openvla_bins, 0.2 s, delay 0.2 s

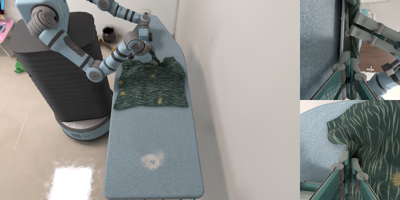R 27 -193 1128, 45 26 86, 8 94 -33, 2. L -34 -241 1171, 0 92 -38, -4 -38 -92, 0. Camera 1735, 1 -57 -82

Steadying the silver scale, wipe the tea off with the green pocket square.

124 129 127 128 128 128 2 128 128 128 128 128 128 0
